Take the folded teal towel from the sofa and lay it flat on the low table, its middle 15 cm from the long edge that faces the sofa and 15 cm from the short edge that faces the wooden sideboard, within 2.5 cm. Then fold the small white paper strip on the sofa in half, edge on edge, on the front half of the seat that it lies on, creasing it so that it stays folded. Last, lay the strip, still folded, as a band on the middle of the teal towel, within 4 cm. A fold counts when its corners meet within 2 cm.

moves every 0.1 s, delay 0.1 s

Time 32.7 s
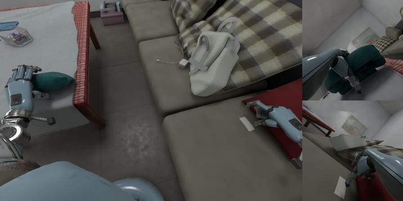C559 R615621301490594532473466590037t516546628i516631627m507569582r491563571l480561563e591588194 L378600332483574565519567428108t516476626i525344626m507345626r489342623l471341599e411587204 E530558

Lt500510497i500504502m500504502r500506501l500504504
Lt500503499m500510503l499503503
Lt500496502i500502501
Lt499495501m500504501
L500499500t499494502
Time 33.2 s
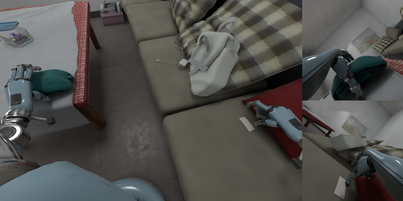C559 R615621301490594532473466590037t516546628i516631627m507569582r491563571l480561563e591588194 L378600332482574565519567428108t517485624i524344627m506343627r489344622l472344603e411586203 E530558

Lt499495501
hold
hold
L499500500t500500499
Lt500502499
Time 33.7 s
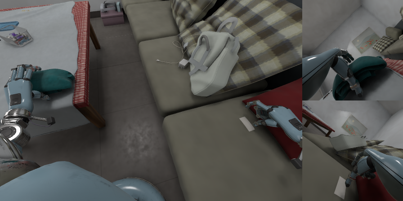C559 R615621301490594532473466590037t516546628i516631627m507569582r491563571l480561563e591588194 L378600332483574564519567428108t516478626i525344627m506345627r489344622l472345603e410586203 E530558

Lt500503499
Lt500505499
L501498497
L503494490t500502500
L504493484
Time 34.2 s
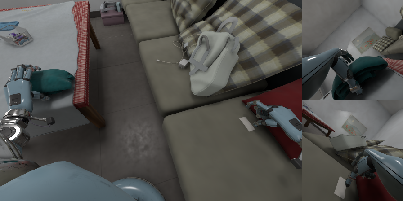C559 R615621301490594532473466590037t516546628i516631627m507569582r491563571l480561563e591588194 L378599331483574565519567428108t516478626i525344627m506345627r489344622l472345603e411585201 E530558

L505496482t500499500
L505499482
L505499482
L504499487t500499500
L501500494
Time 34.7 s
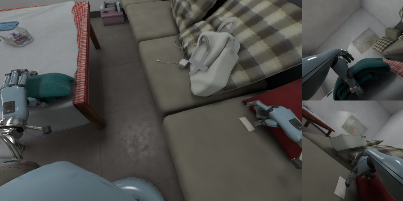C559 R615621301490594532473466590037t516546628i516631627m507569582r491563571l480561563e590588194 L380598322482574564519567428108t516477626i525344627m506345627r489344622l472345603e421587196 E530558

hold
L500500500
hold
hold
L500499496497500500500i500506500m500506500r500507500l500505503
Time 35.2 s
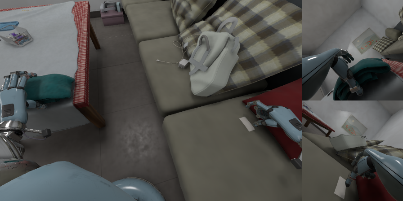C559 R615621301490594532473466590037t516546628i516631627m507569582r491563571l480561563e590588194 L381598320483574564519567428108t516477626i525344627m506345627r489344622l472345603e424588195 E530558

L502499492495500499500i500512500m500512500r500513500l500509503
L503499490494501498500i500512500m500512500r500512500
L503502491493501497500t500496500i500500501m500500501r500503500l500501500
L501503494493500498500t500491501i500499501m500499501r500501500l500500499
L500504496493500498500t500491501i500500501l500501500
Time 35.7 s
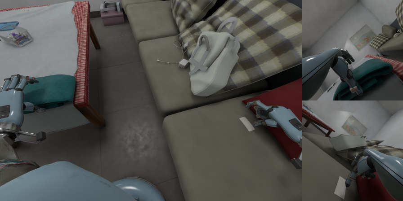C559 R615621301490594532473466590037t516546628i516631627m507569582r491563571l480561563e590588194 L382598316485581557521558422104t516475626i525354628m506354628r489356622l472352606e410570189 E530558

L501504498493500498500t500493501i500503500m500502500
L500504499494500499500t500493499i500504500m500503499r500502500l500501500
L500504499494500499500t500493499i500505500m500504500l500501500
L500504499494500498500t500502501i500502499m500503500
L500504499494500498500t500499502i500499499m500501500r500503500l500503500
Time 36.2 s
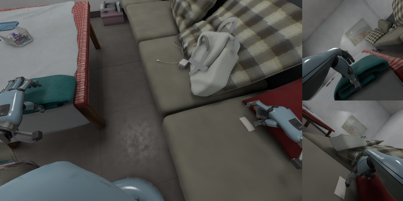C559 R615621301490594532473466590037t516546628i516631627m507569582r491563571l480561563e590588194 L382601314487588546523548415090t516464627i524359629m506357628r489358622l472355606e395553191 E530558

L500504499495500499500t500499500i500499500m500501500r500500501l500500499
Lt500496499i500501500l500499500
L500500500499501500500t500499498i500501499
L500500500t500498501i500503501m500502500
Lt500491501i500508501m500505500
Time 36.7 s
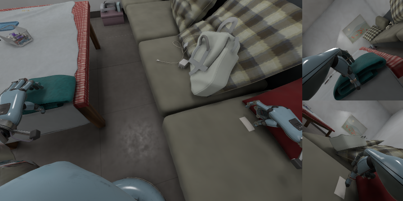C559 R615621301490594532473466590037t516546628i516631627m507569582r491563571l480561563e590588194 L382603314489591541523542412088t516463627i524359627m506358628r489358623l472355606e390545194 E530558

Lt500501500i500499500m500500499
hold
Lt500506498
L499500503m500499500
L497500510t500500499
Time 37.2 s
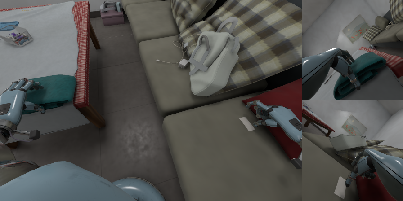C559 R615621301490594532473466590037t516546628i516631627m507569582r491563571l480561563e590588194 L382603314489591541523542412089t516464627i524359628m506359627r489358623l472355606e390545194 E530558

L495500516
L495501519
L495501520
L494501520t500501500
L494501519
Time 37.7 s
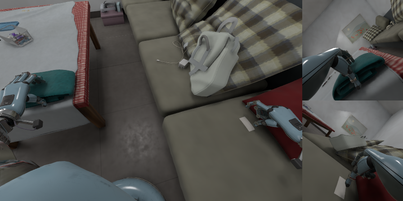C559 R615621301490594532473466590037t516546628i516631627m507569582r491563571l480561563e590588194 L380603324489591541523542412088t516463627i524358628m506358627r489358623l472355607e383546205 E530558

L495500518e489499521
L496500514
L498501507
hold
hold
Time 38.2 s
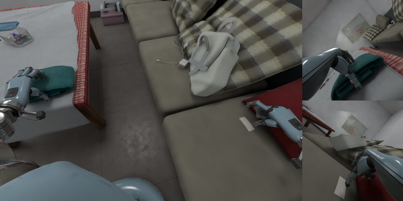C559 R615621301490594532473466590037t516546628i516631627m507569582r491563571l480561563e590588194 L378604330489591541523542412089t516464627i524358628m506358627r489358623l472355607e379546212 E530558

L501490496t499503500i500496500m500496501r500496500l500496500
R500501500 L502479492501500500500t499512500i500487500m500489500r500489499l500489497
R500507501 L502469493505500501500t500515499m500487500l500489495
R500513502 L501463499509500502500t500511499r500491499l500495498e507497485
R500514501 L498461507510500503500t500505499r500495500e503498494
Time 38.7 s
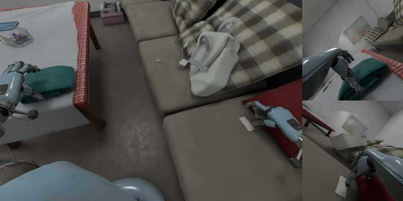C559 R615624302490594532473466590037t516546628i516631627m507569582r491563571l480561563e590589194 L379593328488588545522547415108t516475627i525346628m506347627r489348622l472343602e381542208 E530558

R500512500 L496463514509500503500i500499500l500501501
R500510500 L496471516507500502500
R500506500 L496480513505500501500
R500504500 L498490507
Rt500501500 L500497502
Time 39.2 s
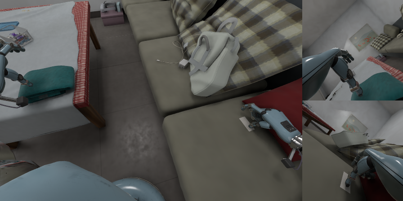C559 R615628302490594532473466590037t516546628i516631627m507569581r491563571l480561563e589591197 L377577336485581556520558421108t516478626i525345628m506345627r489344622l472345603e380540209 E530558

Lt500499500
hold
hold
R500503500 Li499500500m500508501r500502501
Rt499500500 Li496500500m499535500r499526504l501509507
Li493500500m499571480r499568492l504545516
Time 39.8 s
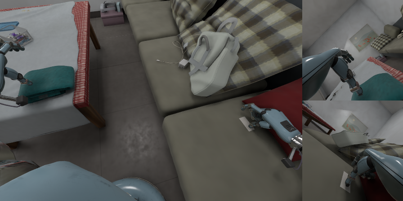C559 R615629302490594532473467590037t517546628i516631627m507569581r491563571l480561563e589590197 L377577336485581556520558421108t516477626i524345628m506350628r489345623l472345604e380540209 E530558

Lt500501500i493500500m501571461r501581466l508583496
Li497500500m500547459r502563452l507582457
Li497500500m501518474r502528459l503545446
Li499500500m501505489r501508480l501512463
Lm501502495l500500487
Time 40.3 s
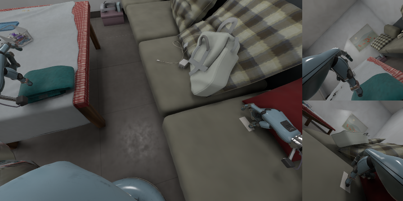C559 R615629302490594532473467590037t517546628i516631627m507569581r491563571l480561563e589590197 L377577336485581556520558421075t516478626i517344627m506429586r490435580l479439577e380540209 E530558

Lt500501500r501500497l501501495
Rt498501500 Lt500500499l501500498
Ll501500499
R494503498501501500500 L501500507500501500500t500489502i500512500
R484503495501503500500 L501500519500503500500t500478502
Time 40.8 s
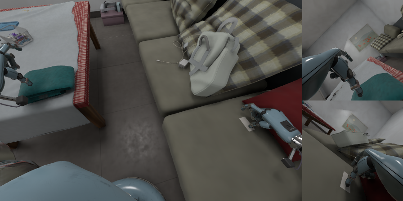C559 R615629302490594532473467590037t516546628i516631627m507569581r491563571l480561563e589590197 L377577336485581556520558421074t516478626i516344627m507431581r491437572l479440563e380540209 E530558

R473503493501505500500 L501501531499505500500i500511500e487498531
R466503491500507501500t501500500 L502502542498507500500i500511500e484494543
R463503490500507501500t502500500 L508502548497509499500t500498499i500512500
R461503489501507501500 L515502548497510499500t500499498i500504500
R461503489501508501500 L527502539498510500500t501497498i500504500
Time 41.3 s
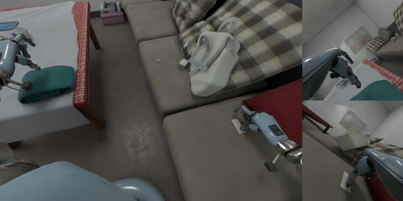C559 R601628298494594532482467593036t514547628i516631627m507569582r491563571l480561563e582594183 L379578354492583555512556418044t516459629i516364628m507431581r491437572l479439563e374539227 E530558

R461503490501508501500t502499500 L540503526498510501500t500496500
R461502490501507501500e466514481 L548503514498510501500t501500500i500501500e498491526
R461502490501507501500t503498500 L551503505498510500500t500498500i500503500m500501497r499500497l501500497e499491521
R462502490501507501500 L551503502499509500500t500499500i500501500m500501500r500500499l501500499e499493518
R462502490500507501500 L552504501499509500500t499498500i500503500m500501497r500500497l501500498
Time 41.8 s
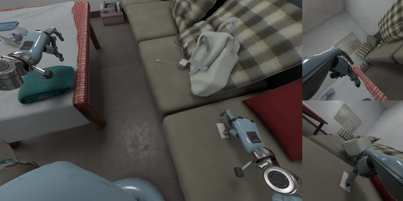C559 R580628293500594534496466594036t516547628i516631627m507569581r491563571l480561563e561602170 L404580366503585552494552415040t517456628i516368628m507431581r491437571l479439562e372536247 E530558

R462502490500508501500 L552503501498509500500t499500500i500500499m500500501r500500501l501500501
R462502490501508501500t501498500 L551503501498509500500t499498500i500503500m500501499r499500500l501500500e502493526
R466502491500507501500 L551503501498509500500t500498500i500499500m500500501r499500502l501500502e504494529
R472502492500506501500e461499492 L552503501498509500500r500500501e506495532
R481499494499504501500e482496492 L552503500499510500500e508495533
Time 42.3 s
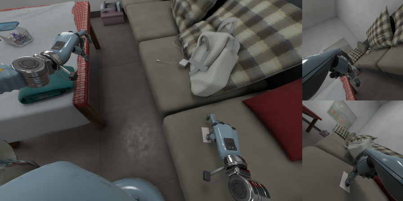C559 R561628288504594534509466594037t517546628i516631627m507569581r491563571l480561563e532606167 L433582367511587548479549416038t516455628i516370627m507430581r490437571l479439562e374533263 E530558

R490492496497501501500e499498497 L551504497499511500500m500501500
R497491497494499501500t500499500e511501502 L550506493498512501500
R499497496489499501500t499501500e515504509 L550506490498513501500
R499502495485499502500e513506515 L549507487497514501500
R499503494483499502500t499501500e512506520 L547509483497515501500
